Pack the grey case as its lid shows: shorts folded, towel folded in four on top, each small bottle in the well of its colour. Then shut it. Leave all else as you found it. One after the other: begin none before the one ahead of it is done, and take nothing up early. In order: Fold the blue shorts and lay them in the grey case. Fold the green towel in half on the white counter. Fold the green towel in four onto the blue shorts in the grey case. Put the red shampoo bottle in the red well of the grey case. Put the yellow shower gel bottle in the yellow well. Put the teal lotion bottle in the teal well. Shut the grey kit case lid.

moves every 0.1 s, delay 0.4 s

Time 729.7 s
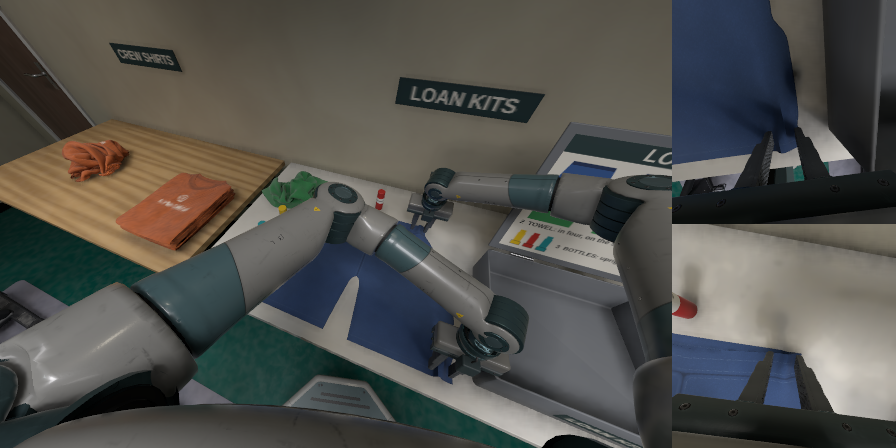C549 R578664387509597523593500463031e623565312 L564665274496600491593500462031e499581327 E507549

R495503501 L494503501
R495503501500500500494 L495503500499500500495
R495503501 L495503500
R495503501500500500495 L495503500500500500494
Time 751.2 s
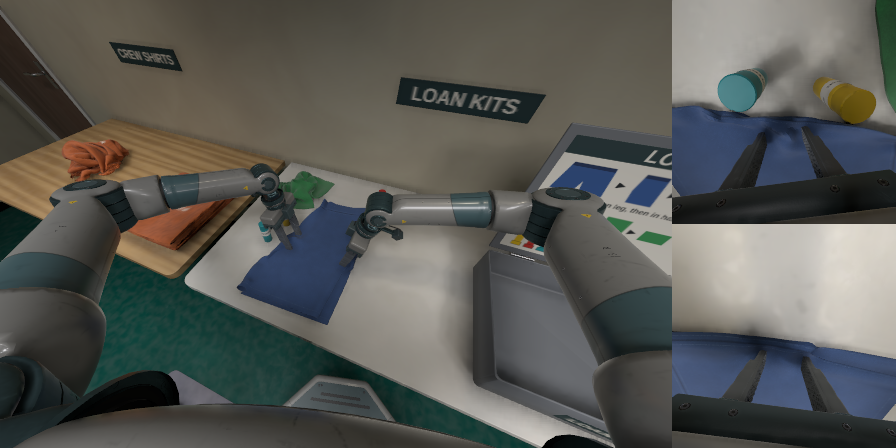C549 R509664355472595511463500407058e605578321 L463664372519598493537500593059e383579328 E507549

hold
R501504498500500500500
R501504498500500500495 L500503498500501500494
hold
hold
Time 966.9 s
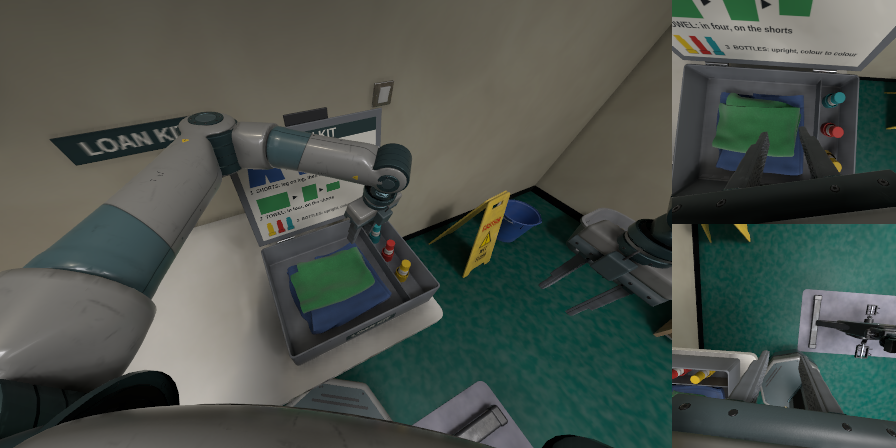C549 R617617298500600500533500406050e666552229 L514625346486597519579499561050e440554349 E507549

hold
hold
hold
B497500507
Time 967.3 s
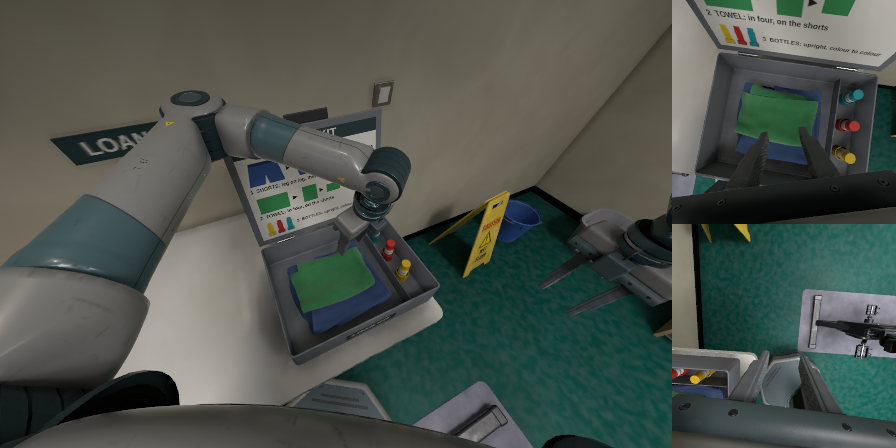C549 R617617298500600500533500406050e666552229 L508621336484597519575500566050e439548349 E507549

B491500519
B485500534
B479500546
B474500558
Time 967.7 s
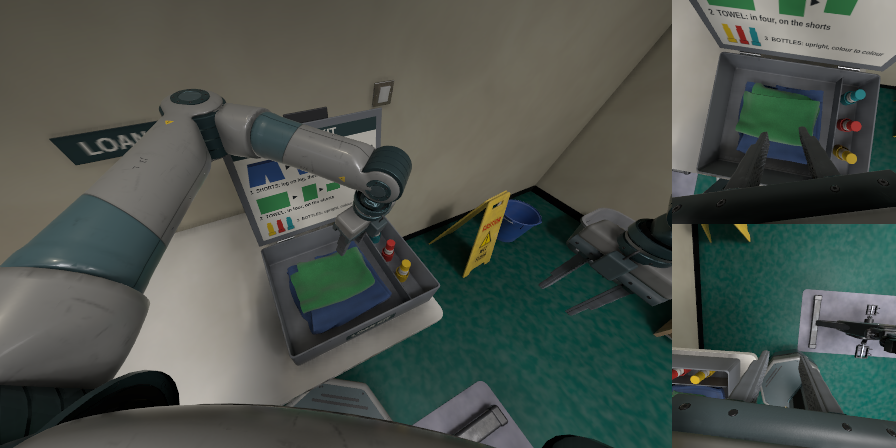C549 R617616298500600500533500406050e666552229 L508620336483597518575500566050e438547349 E507549

B470499568
B467499575
B465499578
B465499579
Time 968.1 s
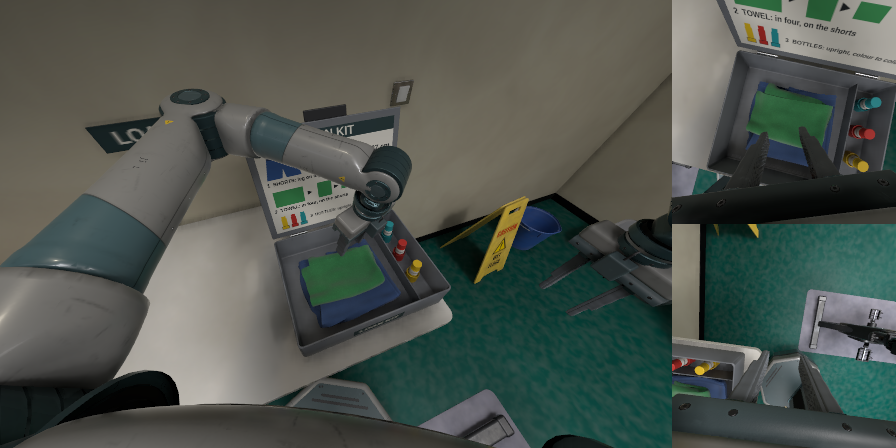C549 R617616298500600500533500406050e665552230 L508620335483597518575500566050e435547346 E507549

B466498578
B468499574
B471499566
B475500556
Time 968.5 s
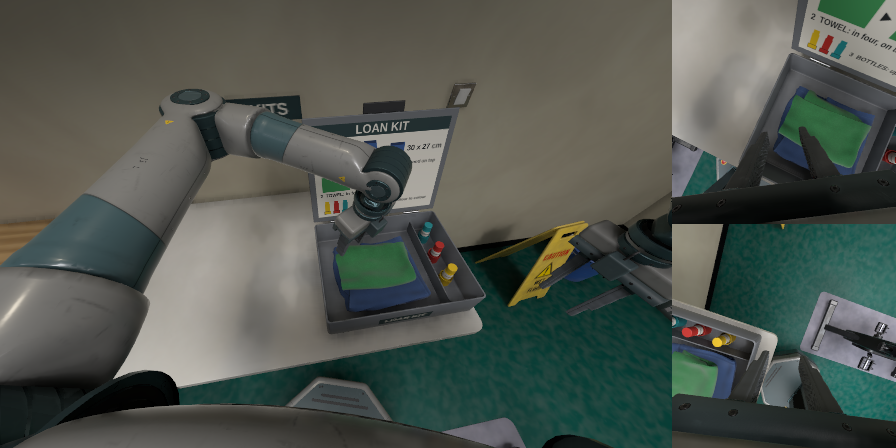C549 R617616298500600500533500406050e665552231 L508620335483597518575500566050e435547345 E507549

B480500545
B486500532
B493500517
hold
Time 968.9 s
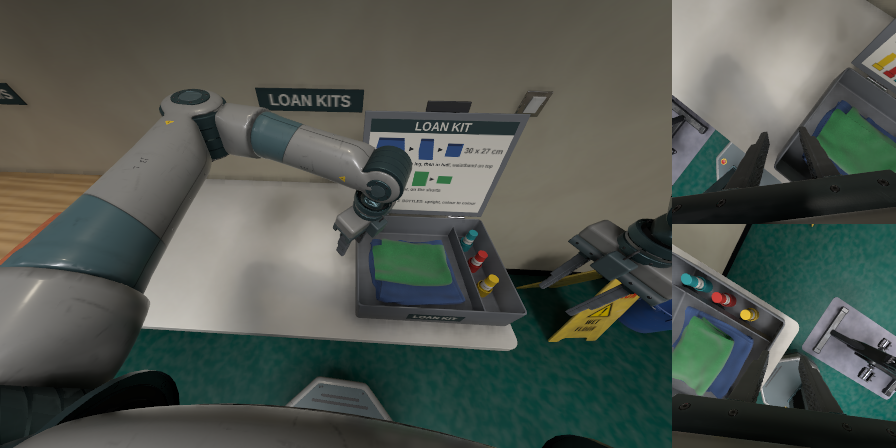C549 R617616298500600500533500406050e666552231 L508620336483597518575500566050e437547347 E507549

hold
hold
hold
hold
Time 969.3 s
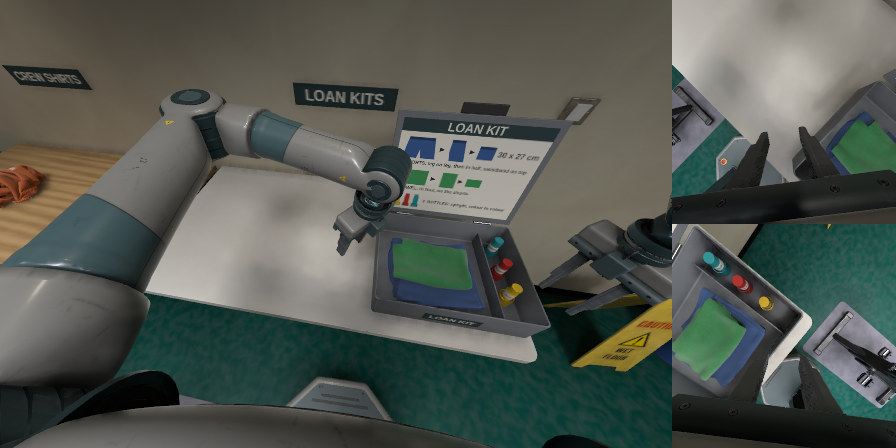C549 R618616298500600500533500406050e666552230 L508620336483597519575500566050e439547350 E507549

hold
hold
hold
R498484512502504504500 L492499500499501499500
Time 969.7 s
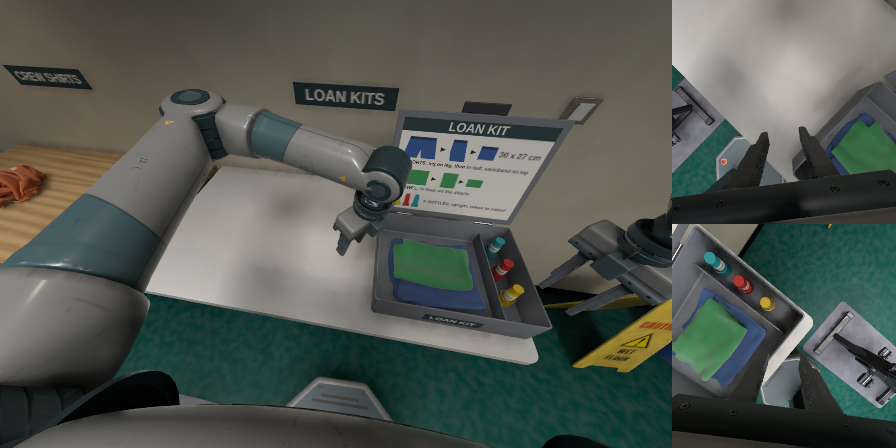C549 R617616298500600500533500406050e666552228 L508620335483597518575500566050e439547349 E507549

R497468523503507507500 L484498499499502499503
R496455533505510510500 L477498499499502498500
R496453535505510511500 L476498500498502498500
R496453536505511511500 L476498500498502498500
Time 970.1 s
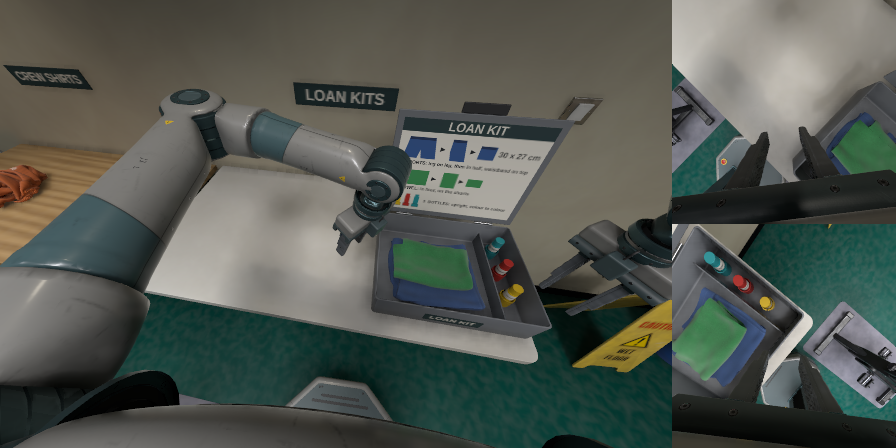C549 R617616298500600500533500406050e666552229 L508620336483597518575500566050e438547349 E507549

R497453536505511511497 L477498500498502499503
R497453536505511511500 L477498500498502499500
R497452537506511511500 L477498500498502499500
R497452537506510511500 L476498500498503499500
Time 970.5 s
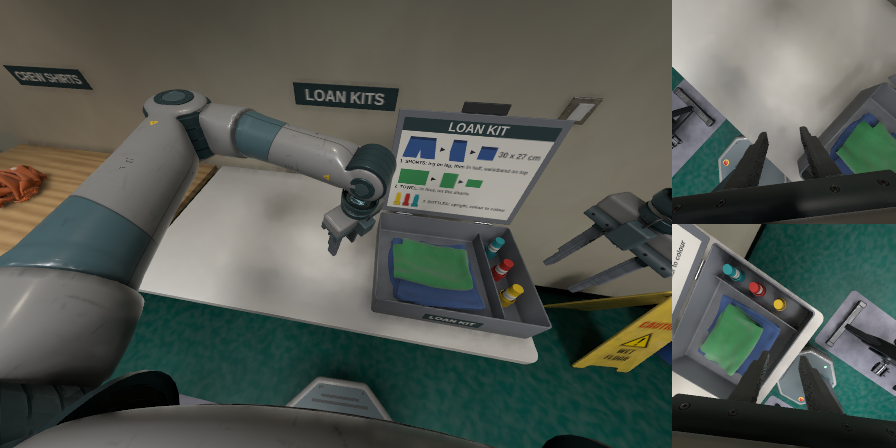C549 R617602309488599506522508403050e666550233 L501620336486598517576500565053e429547349 E507549

R496452537506510511500e496490523 L476498499498503498503
R497452536505511511500e496489522 L476498499
R497452536505511511500 L476498500498502498500
R497452536505511511500 L477498500498502499500
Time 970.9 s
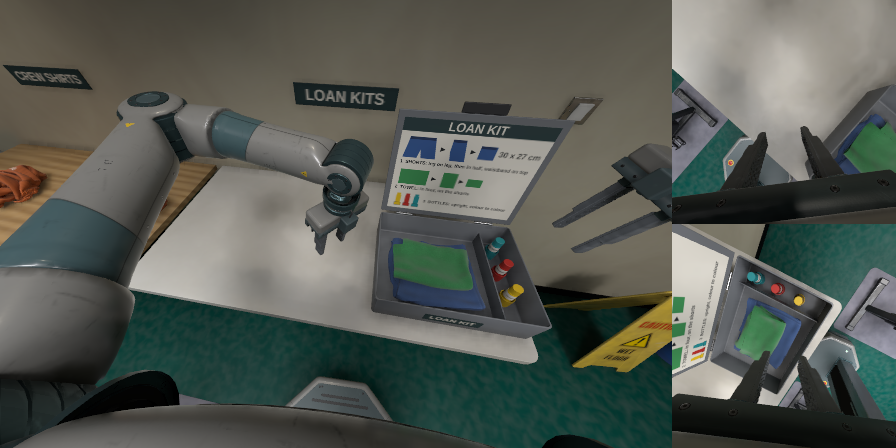C549 R616586322477596514508516402047e665548240 L494619336488598515578500563056e419548347 E507549

R497455537506510511500 L477498500498503499505
R496466544506506510500 L476498499498503499500
R495480551505502509500 L475499498499503499503
R493492556505499509500 L475499498499502499500
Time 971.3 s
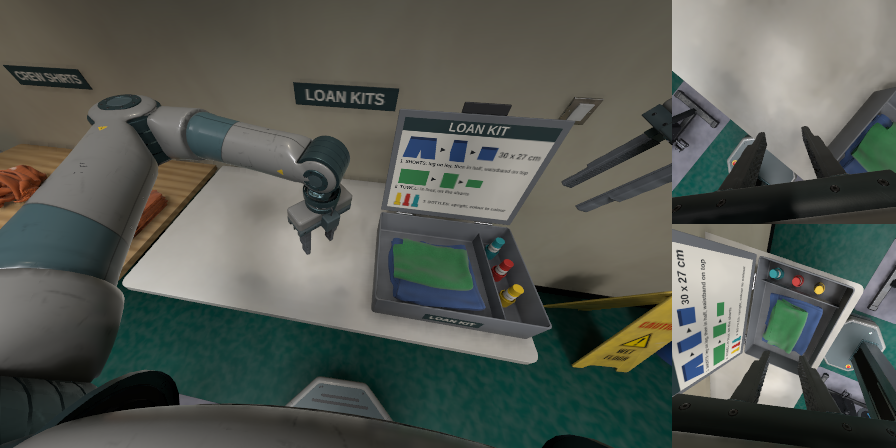C549 R616570335466591523493521403047e664544248 L486619336490599513580500560059e408548344 E507549

R492496559505498508500e485499543 L475500499499502499503
R492497558506497508500e484499541 L474499499499502499500
R492496558506497508500 L474499497499503499503
R493495558506498508500 L474499497499503500500
